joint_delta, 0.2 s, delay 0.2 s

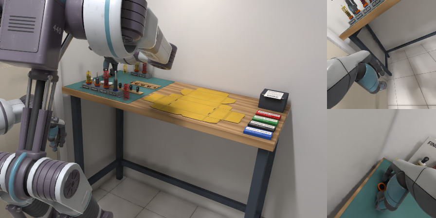R joints 90 8 -80 70 30 -68 82, 886 157 852, 6 18 -98, 98 -19 3, 24, tips 24 27 133, 25 89 136, 9 54 93. L joints -22 25 -17 141 -16 -58 36, 273 169 688, 0 0 -100, -100 0 0, 20, tips 22 -38 153, 30 -78 154, 6 -78 154. Torso joints 472. Base. Camera -753 -479 1333, 92 16 -36, 19 -98 6

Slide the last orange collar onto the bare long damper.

R500500500500499500501493t500505500i500495500m500500500 L500500500500500500500501t500500500i500499500m500500500 B500500500
